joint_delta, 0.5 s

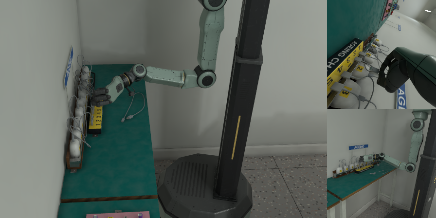R joints -22 -6 111 53 -38 -128, 570 296 141, 94 23 -26, -22 97 8, 0, tips 22 48 129, 26 65 131, 8 54 77, -13 51 68. Torso joints 655. Base. Camera 44 1732 1114, 11 -82 -56, -99 -15 4

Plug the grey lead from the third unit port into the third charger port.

R540503416640483329500t501505497i501495497m500500500r500500499 B500500500
